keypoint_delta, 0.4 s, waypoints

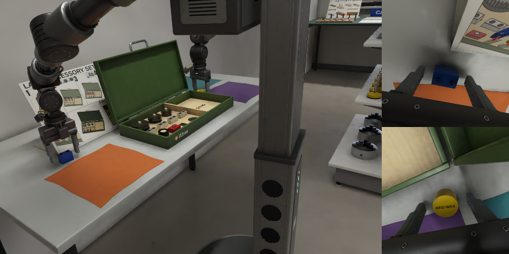R 20 504 1568, 0 100 0, -70 0 71, 81. L -486 503 946, 0 100 0, 67 0 74, 80. Base. Camera 530, -3 41 91, 100 7 0

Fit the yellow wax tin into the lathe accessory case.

R500499500494501507506500494 L500500500496500494506500505
